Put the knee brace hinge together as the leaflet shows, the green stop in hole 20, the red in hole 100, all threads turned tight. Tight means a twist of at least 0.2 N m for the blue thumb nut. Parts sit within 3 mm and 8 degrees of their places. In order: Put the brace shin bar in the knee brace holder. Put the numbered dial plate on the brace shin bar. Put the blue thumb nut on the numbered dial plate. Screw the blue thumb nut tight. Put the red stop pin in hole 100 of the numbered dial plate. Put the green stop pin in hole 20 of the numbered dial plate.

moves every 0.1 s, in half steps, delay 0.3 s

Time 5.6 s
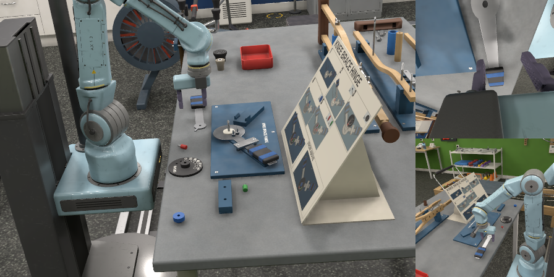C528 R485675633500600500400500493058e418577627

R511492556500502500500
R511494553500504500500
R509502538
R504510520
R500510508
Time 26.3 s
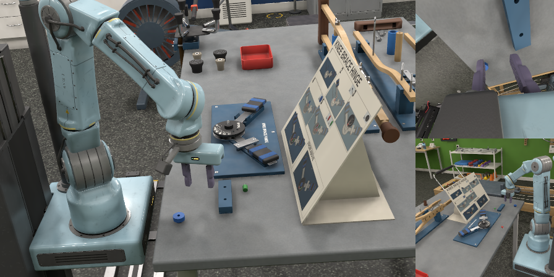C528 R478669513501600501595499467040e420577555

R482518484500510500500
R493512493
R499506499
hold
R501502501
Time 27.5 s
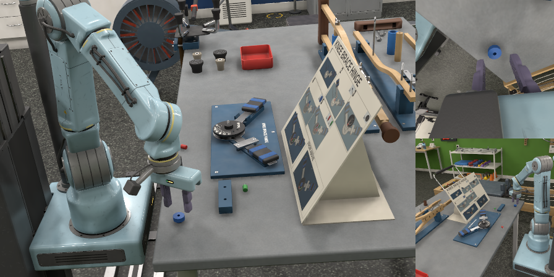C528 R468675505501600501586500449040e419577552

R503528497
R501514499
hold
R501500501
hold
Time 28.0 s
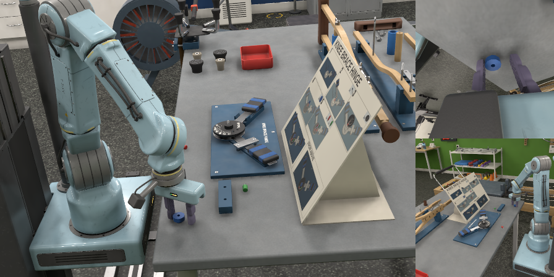C528 R469683504500600501586500449040e422579546

R500500500500500500475
hold
hold
hold
hold
hold
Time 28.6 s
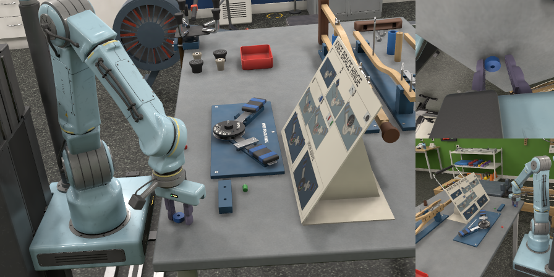C528 R469683504500600501586500449027e422579545

R500496503
R505480515500492500500
R513462536500480500500
R525462571500464500500
R535472602500450500500
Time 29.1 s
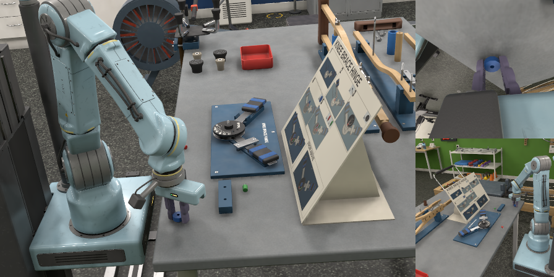C528 R469682504500600501586500449024e422579545

R542478617500440500500
R543480620500438500500
R543482620501438501500
R541484621501438501500
R544484621501438499500
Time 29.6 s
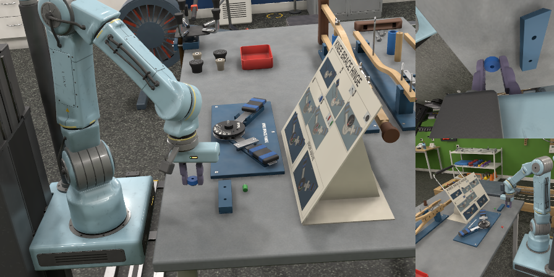C528 R478674528500600500600500490024e419577560

R545482620501438499500
R544482618501440501500
R541482616501442501500
R538484604501446499500e544506472
R536486592501452499500e551508468
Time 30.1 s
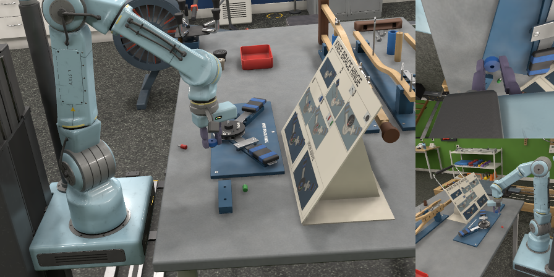C528 R491669562500600500588500548024e419577565

R530490574503462500500
R523496561501470501500
R515504540500480500500
R510512522501488499500
R503510508
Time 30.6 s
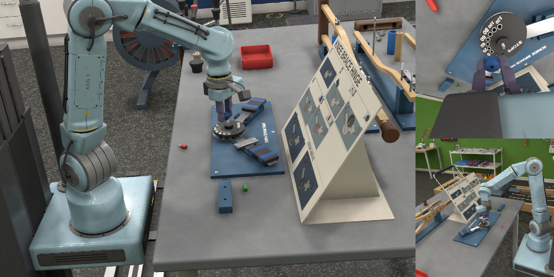C528 R500665587499600501558499581024e431578558

R501506501
R500504500
hold
hold
hold
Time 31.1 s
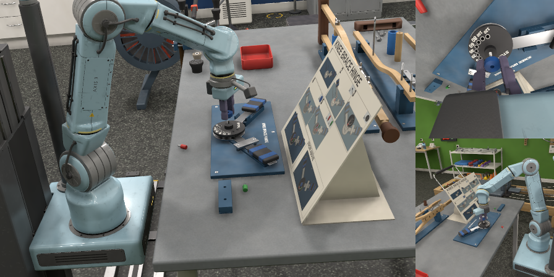C528 R502667591500600502552499586024e437580556

hold
R500504500
R499508499
R499510499501500501500
R500510500
R500510500
R500510500
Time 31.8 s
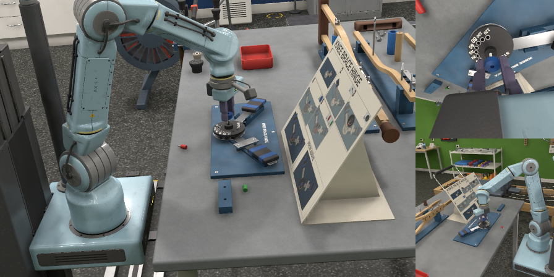C528 R501669591500600502552499585024e438580555

R500510500
R500508500
hold
hold
R497500500500526500500
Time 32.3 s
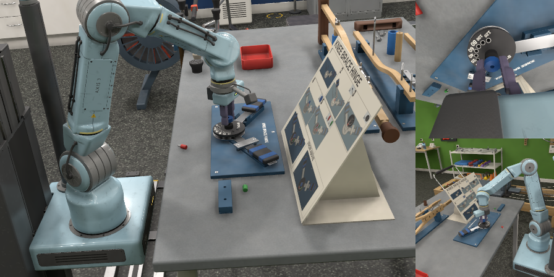C528 R502671591499600502552499585023e439581555

R494500503500556500490
R495500506500580500500
R493502507500596500500
R495502509500600500500
R496500510499598501500
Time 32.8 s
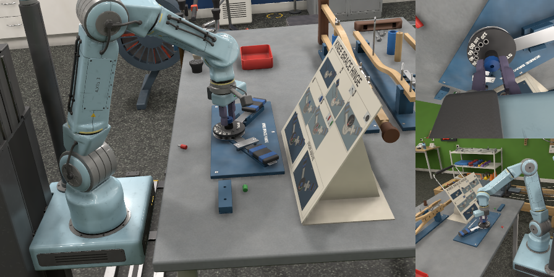C528 R501671592499600502568499573023e438580556

R499502510499598501500
R501502511500600500500
R503502511500598500500
R505502510501598501500
R506502508501598501500
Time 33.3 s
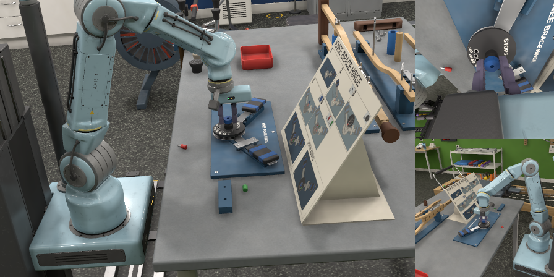C528 R500672594500600502599500489023e436580561

R507502507500598500500
R509502505501598501500
R510502504501598501500
R511502502501598501500
R511502499501600501500
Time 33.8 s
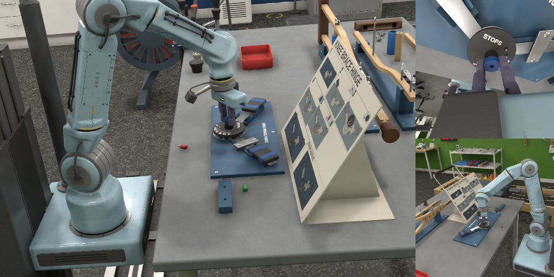C528 R501672596501600501550500414023e437580564

R511502499501602501500
R511502497501604501500
R510502495501602501500
R507502493501602501500
R505502491500602500500
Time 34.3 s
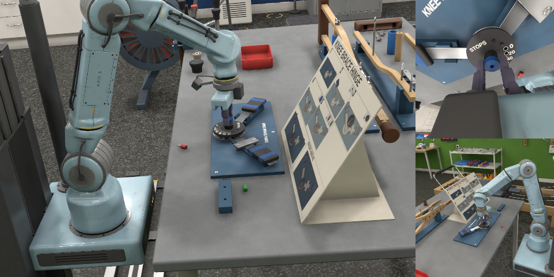C528 R504672597500600500459500409023e439580566

R504502490500604500500
R502502489501602501500
R501502490500602500500
R498502490500602500500
R495502490500604500500
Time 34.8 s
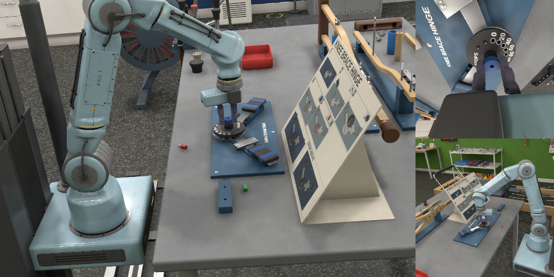C528 R506672595499600499401499483023e439580568

R494502492500604500500
R493502493500594500500
R494502495500578500500
R496502496500556500500
R499502499500528500500
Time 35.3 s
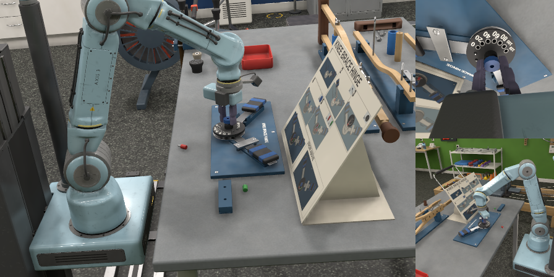C528 R505672592499600500431499573023e438580570

hold
hold
R501500496500498500512
R503498494500494500500
R505498494500472500500
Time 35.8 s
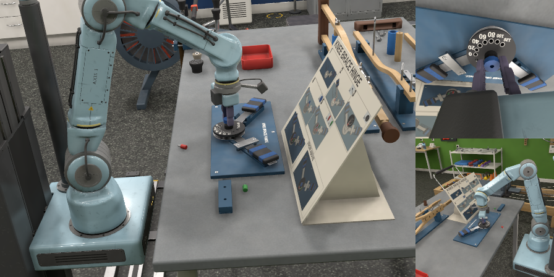C528 R504672591499600501468499595023e436580570

R508498500500446500500
R510500504500422500500
R510500509500404500500e514504491
R511500512500396500500
R506500514500396500500
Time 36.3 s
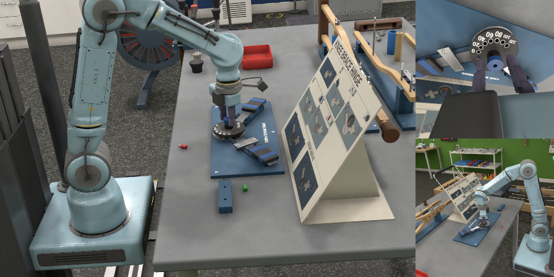C528 R505672590499600500449499586035e437580570

R502500515500396500500
R501500514501396501500
R498500514501394501500
R495500514500394500500
R491500513500396500500
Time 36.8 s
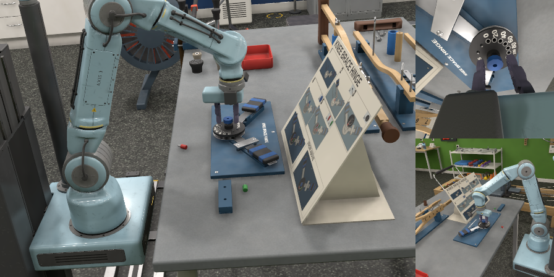C528 R507672594499600500400499498035e440581568

R488500511501396501500
R488500508501396501500
R486500506500394500500e496498486
R486500504501396499500
R486500498501400501500
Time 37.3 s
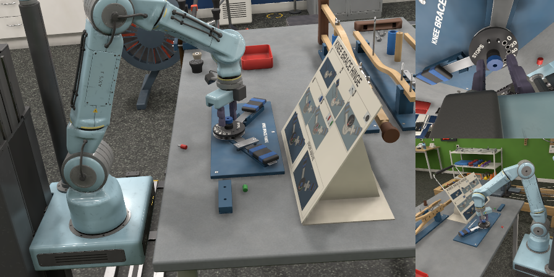C528 R505672597499600500440499420035e440581567

R486500498501400501500
R487500496500400500500
R488500492500402500500
R490500491500404500500
R492500488503404500500
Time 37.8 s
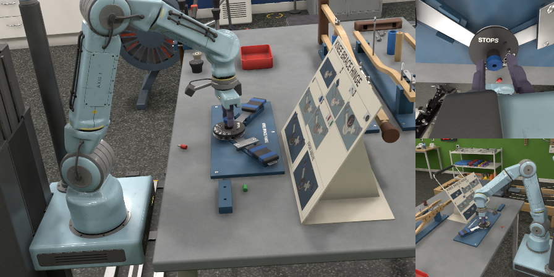C528 R501671597499600501542501409035e438580564

R495500487503404500500
R496500486500404500500
R498500487500404500500
R502500486500406500500e503502481
R505500486500406500500
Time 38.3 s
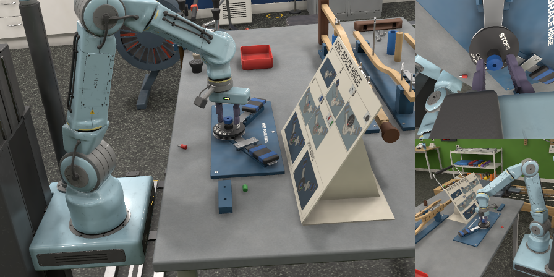C528 R499671595499600501595502470035e436579562

R506500487501402501500
R508500491501402501500
R510500492501416501500
R508500497500434500500
R506500500500460500500
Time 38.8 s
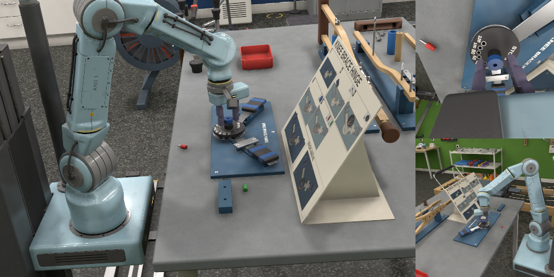C528 R500671591499600500582501557035e437580558

hold
hold
R500500500
R500500500500500500481
R501500501
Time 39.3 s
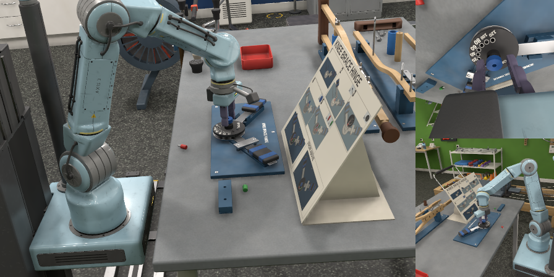C528 R501671590499600500544500590035e439581555

R503500506501504499500
R500500506501526499500
R496500502500552500500
R493500505500574500500
R493500507500592500500
R495500509499598501490
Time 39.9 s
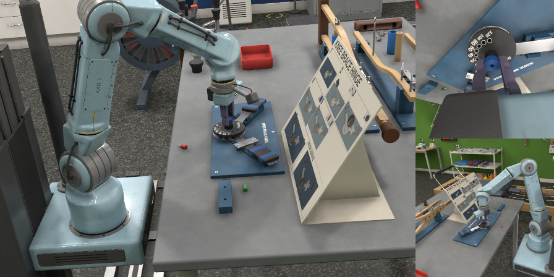C528 R502671591499600501551500586024e439581556

R498500509499600501500
R499500510497600500500
R500500508497600500500
R502500510497600500500
R505500510499600501500
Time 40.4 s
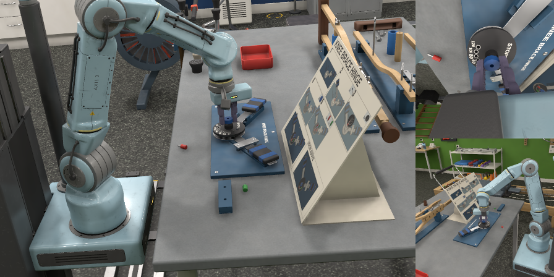C528 R500671593499600501598501519023e437580560

R506500508500600500500
R507500507497600500500
R509500505499598501500
R510500504500600500500
R510500501499600499500
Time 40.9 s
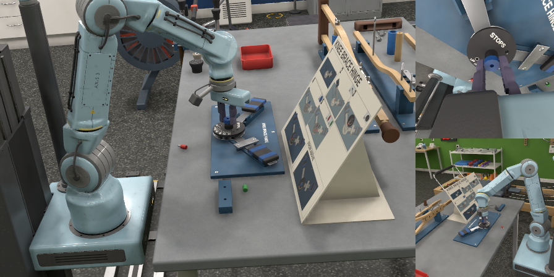C528 R501672596499600501572501431023e437580564

R511500499497600500500
R511500497499602501500
R511500494497606500500
R510500492497604500500
R508500491497604500500
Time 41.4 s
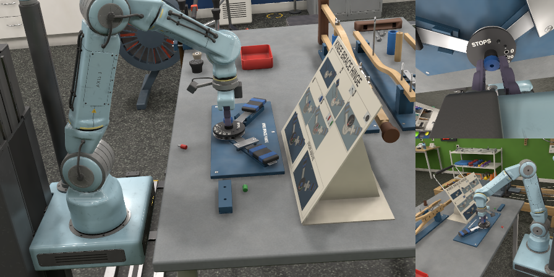C528 R503672597499600501486501401023e439580566

R507500490497604500500
R505500488499604501500
R504500487499606501500
R501500487497604500500
R498500487499602501500
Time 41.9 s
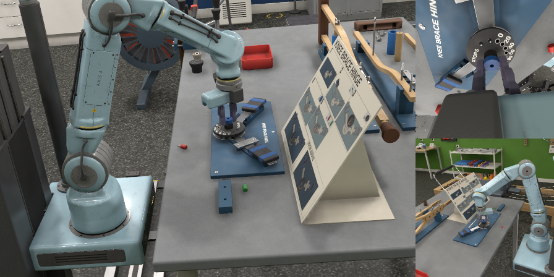C528 R506672595499600501409500458023e439580568

R495500487499604501500
R494500489499604501500
R492500490499598501500
R493500493499582501500
R494500495499562501500
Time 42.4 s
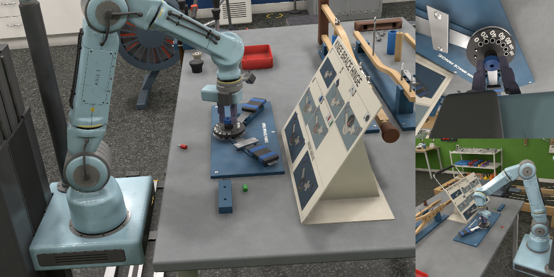C528 R506672592500600501416499554023e438580569

R496500496499536501500
hold
R499500499
hold
R499500499499498501512
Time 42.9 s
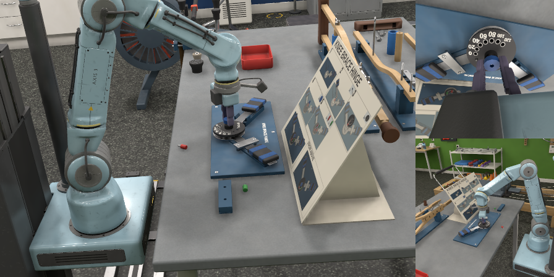C528 R504672591500600500467500595023e436580570

R501500496
R503500494500494503500
R506500497501472501500
R508500500500446500500
R510500504500422500500
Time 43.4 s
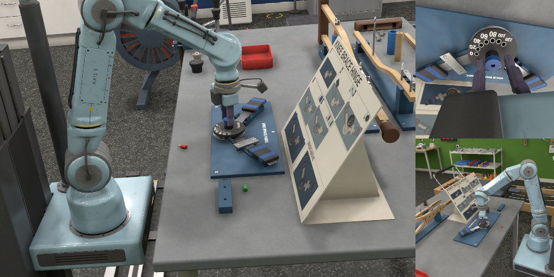C528 R504672591499600500467500595035e436580570

R510502509500404500500e515504489
R508500512500396500500
R505500513500396500500
R502500515500396500500
R502500515501396501500
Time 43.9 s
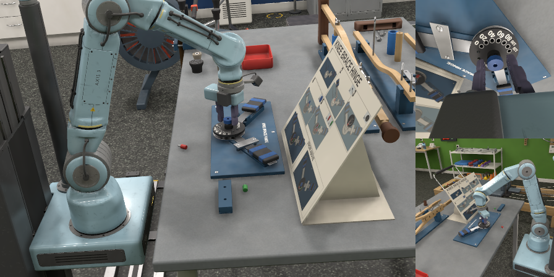C528 R507672592499600500416499554035e438580569

R498500514501394501500
R494500513500396500500
R491500513500396500500
R491500510500396500500
R488500508501396501500
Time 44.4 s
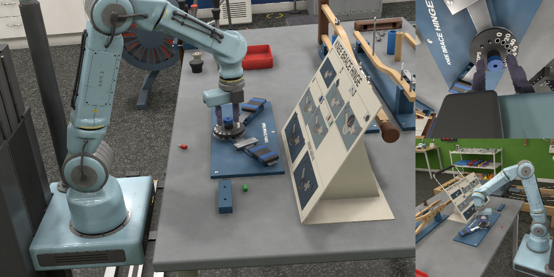C528 R507672595499600500409499458035e441581568

R486500506501398501500
R486500504500398500500e495498487
R484500499500398500500
R486500495500400500500
R487500496500400500500
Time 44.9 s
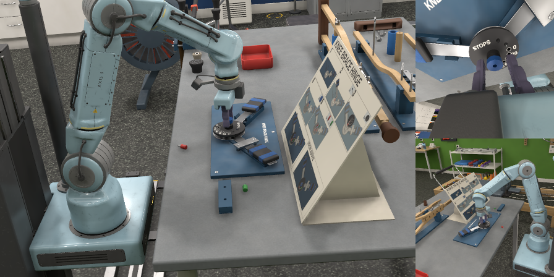C528 R504672598499600501485500401035e440581566

R488500492501402501500
R490500491501402501500
R491500489501404499500
R495500487501406499500
R496500486501406501500
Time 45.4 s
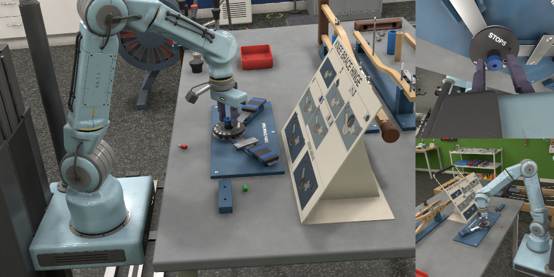C528 R500672597498600500572501431035e438580564

R499500486501404501500e502500483
R502500486500404500500e505500480
R505500486500404500500
R507500490501404501500
R509500490503404500500
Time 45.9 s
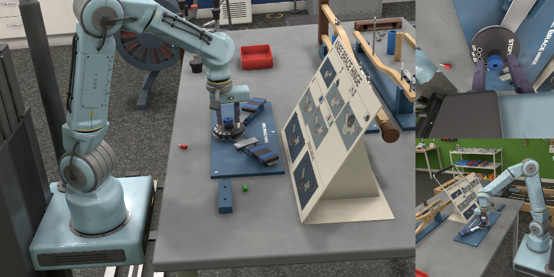C528 R499672593499600501599501515035e436580561

R510500492501416499500
R508500497500436500500
R506500500500462500500
hold
hold
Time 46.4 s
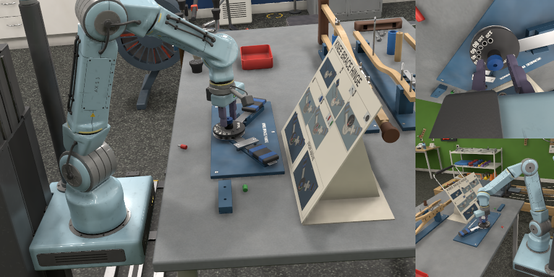C528 R501672590499600501554500584035e438580556

hold
R500500503500500500481
R503500506500504500500
R500500506500528500500
R496500504500554500500
R493500505500578500500
